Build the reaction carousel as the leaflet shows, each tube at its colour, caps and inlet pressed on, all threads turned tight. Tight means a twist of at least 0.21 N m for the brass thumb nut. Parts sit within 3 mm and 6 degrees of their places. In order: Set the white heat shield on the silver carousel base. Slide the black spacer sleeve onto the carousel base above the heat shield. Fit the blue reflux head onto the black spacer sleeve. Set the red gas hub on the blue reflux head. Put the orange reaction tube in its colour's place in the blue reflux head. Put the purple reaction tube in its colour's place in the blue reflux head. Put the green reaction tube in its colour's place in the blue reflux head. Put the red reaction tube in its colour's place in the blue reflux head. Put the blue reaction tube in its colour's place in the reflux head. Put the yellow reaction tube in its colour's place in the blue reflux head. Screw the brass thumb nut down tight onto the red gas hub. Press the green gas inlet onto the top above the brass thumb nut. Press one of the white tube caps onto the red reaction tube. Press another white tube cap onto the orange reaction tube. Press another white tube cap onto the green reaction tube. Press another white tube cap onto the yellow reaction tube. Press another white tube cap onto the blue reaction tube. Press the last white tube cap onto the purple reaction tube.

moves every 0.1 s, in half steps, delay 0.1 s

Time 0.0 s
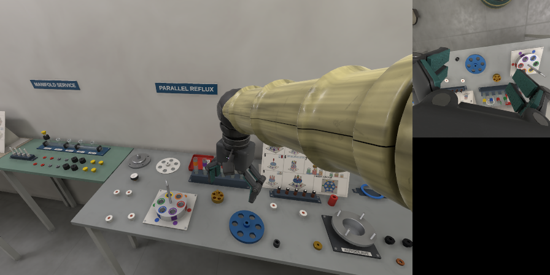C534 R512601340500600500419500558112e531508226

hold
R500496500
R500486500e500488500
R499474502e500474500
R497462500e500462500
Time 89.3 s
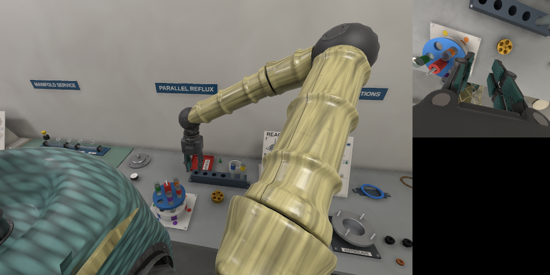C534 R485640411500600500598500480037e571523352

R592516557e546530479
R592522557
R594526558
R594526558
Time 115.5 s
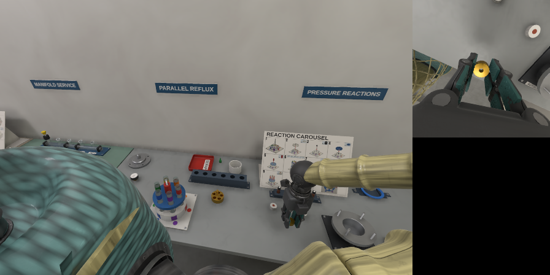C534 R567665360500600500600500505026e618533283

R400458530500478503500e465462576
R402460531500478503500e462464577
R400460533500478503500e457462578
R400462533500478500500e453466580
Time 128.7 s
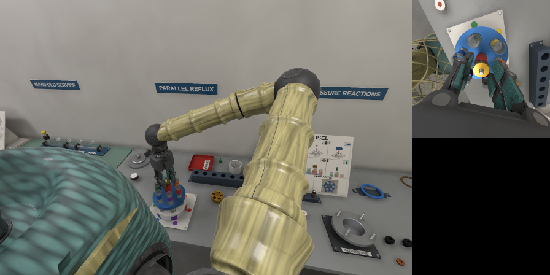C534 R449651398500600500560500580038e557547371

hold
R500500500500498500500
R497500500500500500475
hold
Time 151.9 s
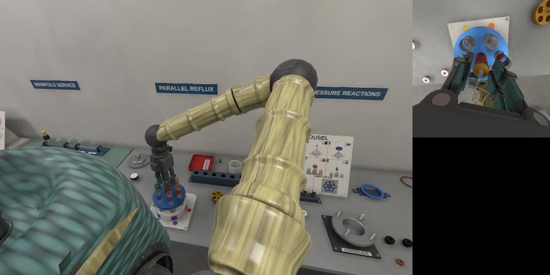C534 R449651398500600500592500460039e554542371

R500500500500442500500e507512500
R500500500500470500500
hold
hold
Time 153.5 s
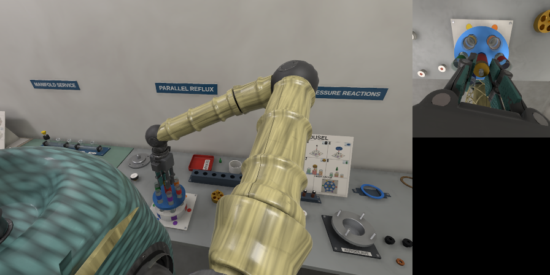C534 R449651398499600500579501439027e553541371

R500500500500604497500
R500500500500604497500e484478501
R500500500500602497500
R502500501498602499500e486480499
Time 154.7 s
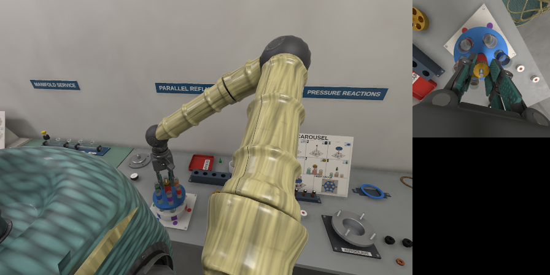C534 R449652398500600500402499481027e544526370

R502500501501582498500e478474496
R502500501498556499500
R502500504498528499500
hold
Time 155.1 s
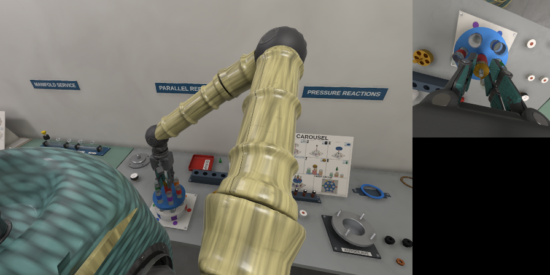C534 R448652398500600499402500520026e541523369

hold
R502500501501502498514
hold
hold
hold
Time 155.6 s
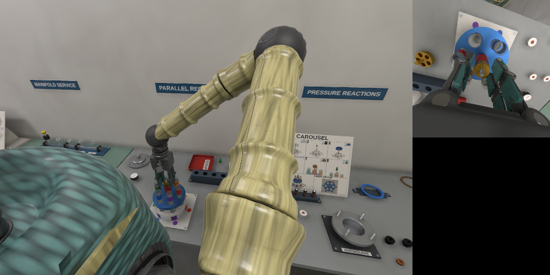C534 R449652398500600500402500521040e541522369

R498492499
R500472500
R504450505
R515430516500496500500e533474472
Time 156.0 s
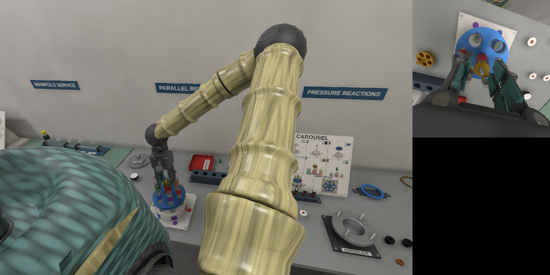C534 R449648398500600500402500521040e542519367

R532426534500490500500e550484470
R552444554499482502500e558500473
R563468572499474502500e556518482
R567488580500472500500e549532492
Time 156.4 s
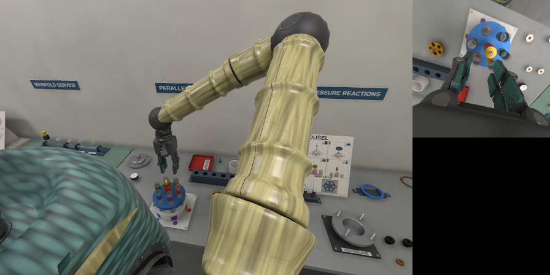C534 R457634407500600500401500512040e553518361

R568502583500472500500e538538499
R565512584500470500500e532542504
R562522584501470498495e524546508
R560528583501470498500e519550512
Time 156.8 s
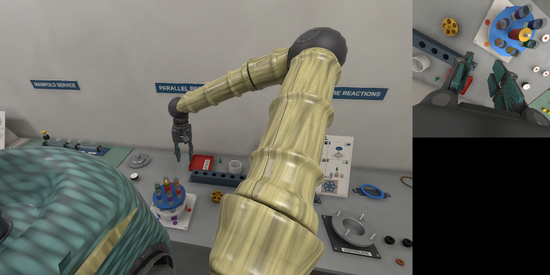C534 R472635425499600499401499490040e561527362

R559534582501472498500e515552514
R557540580503472500500e511554516
R556546579503470500500e505556516
R554550578503470500500e497556520
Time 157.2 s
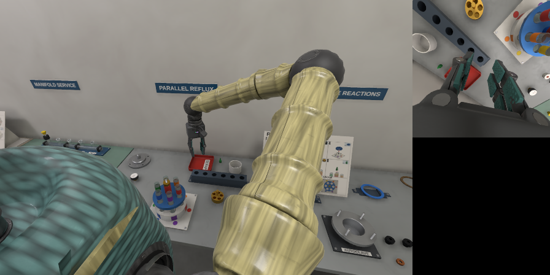C534 R485643442500600499405499469040e563540365

R552552577501472498500e494560521
R549556574501472498500e492562521
R548562573503470500500e489566522
R548564573503470500500e482566524
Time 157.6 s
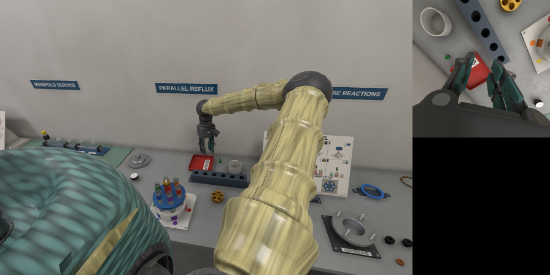C534 R496654458500600499414499449035e562553369

R546566572503470500500e478566523
R543566570503472500500e475572524
R541566566503474500500
R536562559503480500500
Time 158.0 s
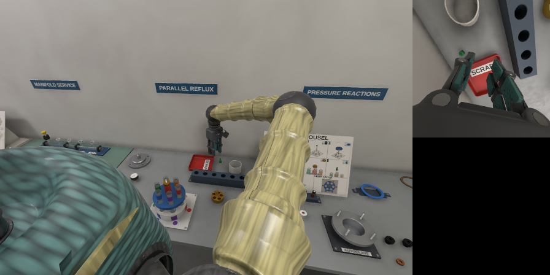C534 R507668473500600499427499432035e556569374

R530554547503486500500
R519540534
R512524521
R504510511501500498500
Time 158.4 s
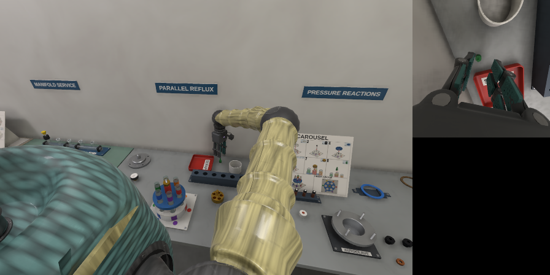C534 R513678482499600499433499426035e551578377

hold
hold
hold
R500516497
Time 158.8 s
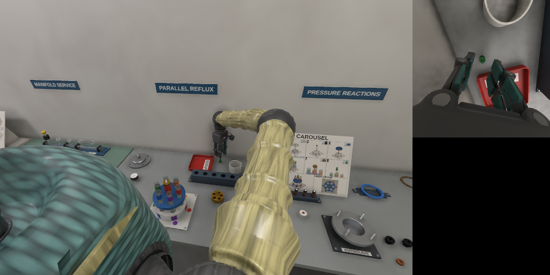C534 R513679483500600499433499426035e550578377

R498530496e501524498
R498536496e498524499
R498532499e497520498
R498532499
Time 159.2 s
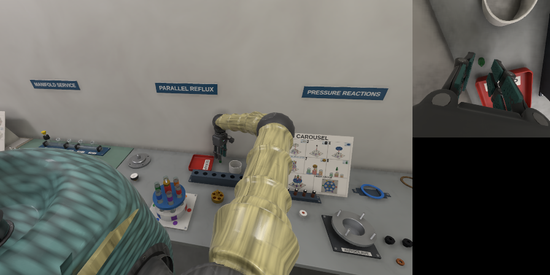C534 R514685483500600500433500426035e549582378

R497540498
R500538500
R500530500
R500514500
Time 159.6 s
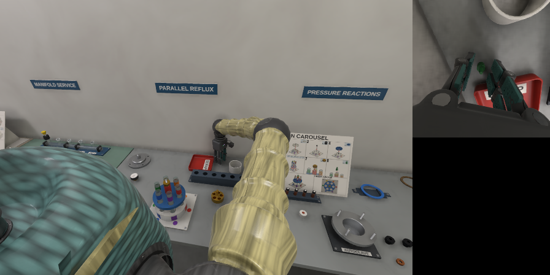C534 R513693483500600499433499426035e547587378

hold
hold
R498504499500500500465
hold
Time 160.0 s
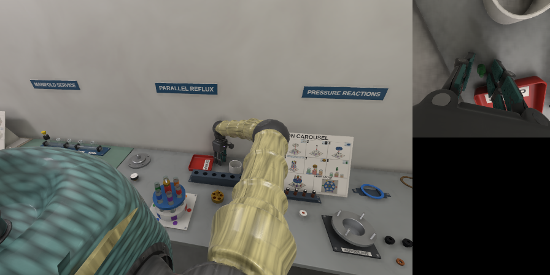C534 R513694483500600500433500426035e548587378

hold
hold
hold
hold
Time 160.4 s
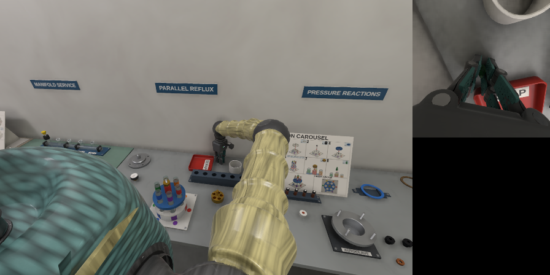C534 R513694483500600500433500426011e548587378

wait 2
R495482494
R489458484e524464491
R476436465e539442484
R463430442e546432482
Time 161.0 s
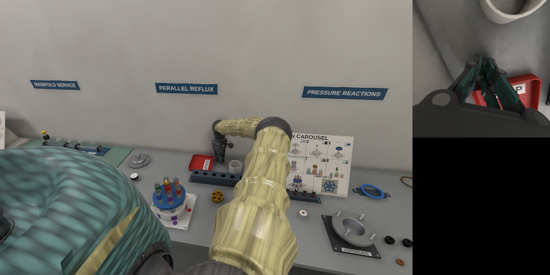C534 R512688480500600500433500426011e552580376

R452428431e539424482
R448430429e534430481
R447434428e526434482
R447430430e520434483
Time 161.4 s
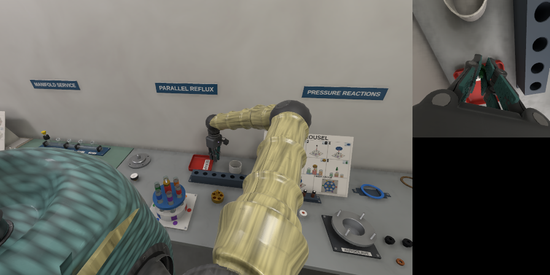C534 R501673466500600501433501426011e560564372

R444434428e515440484
R443434430e512444484
R441438428e506444485
R441440428e502446487
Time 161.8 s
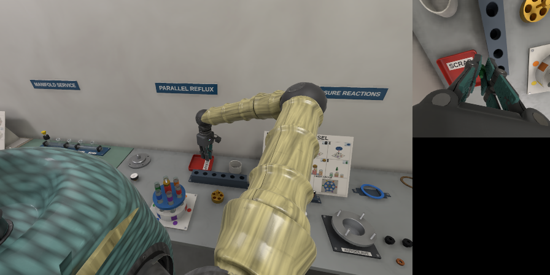C534 R489659451500600501433501426011e563551368

R440440427e500448487
R437440428e492450491
R435444426e489452492
R434448425e485454494
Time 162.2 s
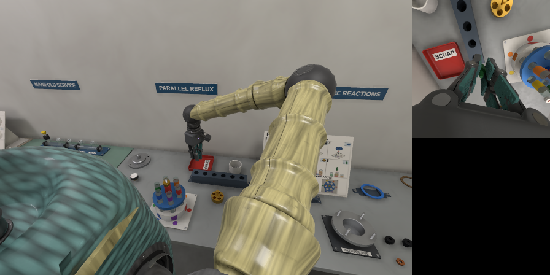C534 R476647435500600501433501425011e562540366

R432452427e481458496
R430456427e476460499
R426464425e468464503
R425472424e464468505
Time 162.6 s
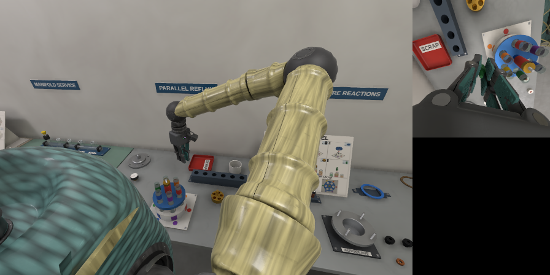C534 R462637419500600501433501425011e557530365

R428488429e463478510
R438500439e463486512
R455508456e470496513
R469510472e480500510
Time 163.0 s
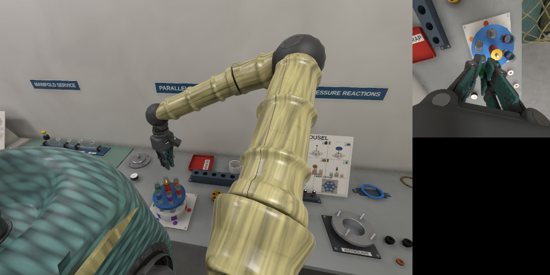C534 R448635405500600501433501425011e549527367

R485506486
hold
hold
R511506486
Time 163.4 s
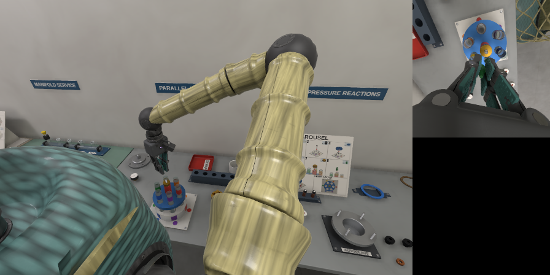C534 R445636403500600500433500425011e548527368

R519514472
R518526473
R512534484e508518503
R505536494e501522508
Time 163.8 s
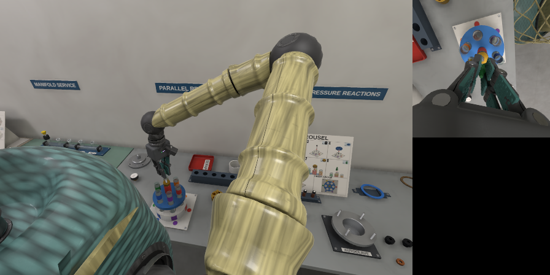C534 R448640398500600500433500425011e550528367

R500532500e497522510
R500526500
R501526498
R500534500
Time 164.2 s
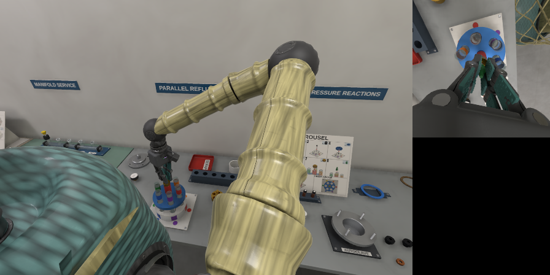C534 R449646398500600500433500426011e550531369

R497530500
R498530499
hold
R498522499
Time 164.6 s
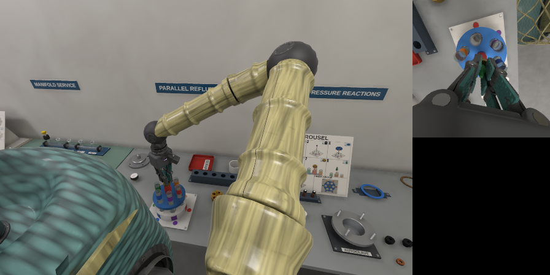C534 R449647398500600501433501426011e549531369

R498512499
R498502499e504506501
R498496499
R498494499
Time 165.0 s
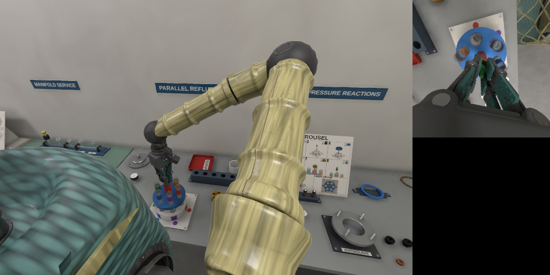C534 R449647398500600500433500425011e550531369

hold
hold
R498494499500500500521
hold
hold
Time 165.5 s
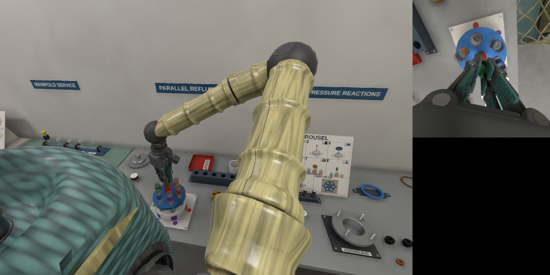C534 R448647398500600501433501425020e549530369

hold
R500488503
R499464502
R511440498e522472477
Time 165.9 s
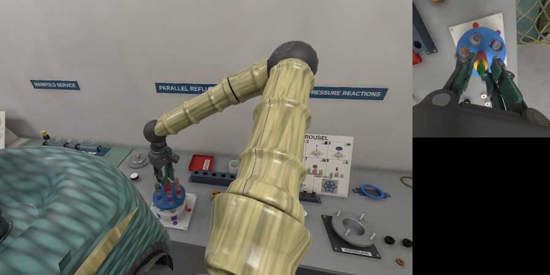C534 R448645398500600500433500425032e550528368

R535424494498496499500e547466460
R564432491497492500500e568470449
R590456490499486502500e584484441
R606480489500482500500e595500436
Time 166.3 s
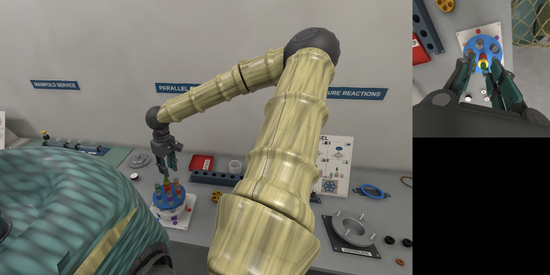C534 R458630397500600500437500423032e563523357

R611496488498478499500e596512435
R611506488498478499500e592518434
R610512490500478500500e586522432
R610518490500478500500e582524431
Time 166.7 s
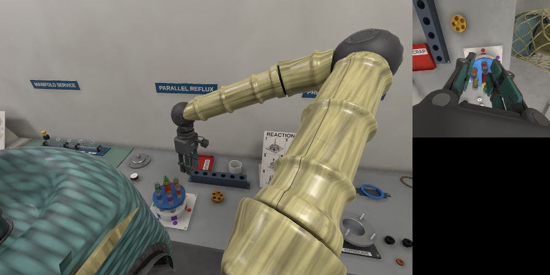C534 R482630394499600500450500414032e584526343

R608522489500476497500e575528434
R607526490500476497516e570530433
R606528492500478500500e566530429
R604532491500478500500e560530430
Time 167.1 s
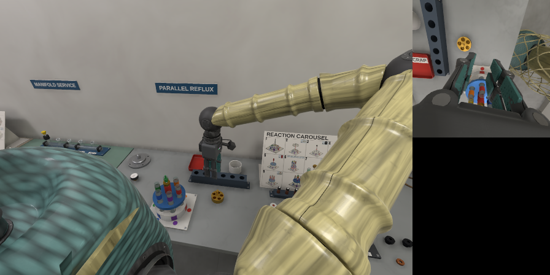C534 R506635392500600500465500406038e600533327

R604534491501478498500e557536430
R604536491500478497500e553540432
R603538492498478499500
R602542491500478500500
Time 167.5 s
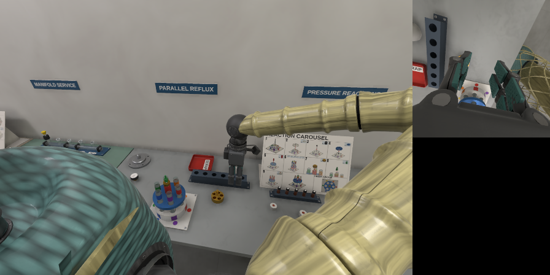C534 R528642390500600500482500402048e611541312

R600542493501478498500e538536436
R600542493501478498500e534536438
R600544493501478498500e529534442
R599546492500478500500e524534448
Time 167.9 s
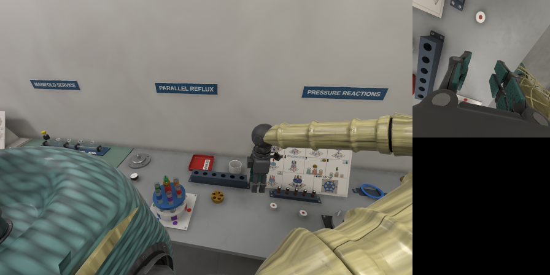C534 R551652388499600500498500400048e619549298

R598548493500476500500e522532451
R598550493501476498500e518530456
R598552493501478498500e516528459
R596552495501478498500e512530467
